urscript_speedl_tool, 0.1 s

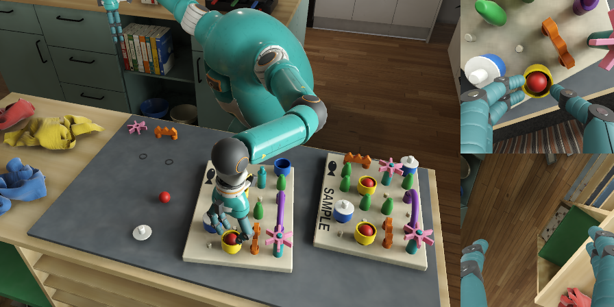R -447 603 1441, 0 100 -1, 28 -1 -96, 126, tips 0 -75 146, 12 74 147, -12 74 147. L -9 716 557, 0 100 1, 73 1 -69, 32, tips 0 25 145, 12 -24 146, -12 -24 147. Base. Camera 1661, -1 65 76, 100 2 0

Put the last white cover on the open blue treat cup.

speedl(in_tool([0.000, 0.000, 0.000, 0.00, 0.00, 0.00]), a=5) # right
rq_move(0) # right
set_thumb([0.000, 0.000, 0.000]) # right
set_index([0.000, 0.000, 0.000]) # right
set_middle([0.000, 0.000, 0.000]) # right
speedl(in_tool([-0.024, -0.049, -0.076, 0.00, 0.00, -0.04]), a=5) # left
rq_move(190) # left
set_thumb([0.000, 0.000, 0.000]) # left
set_index([0.000, 0.000, 0.000]) # left
set_middle([0.000, 0.000, 0.000]) # left
set_base([0.000, 0.000, 0.00])
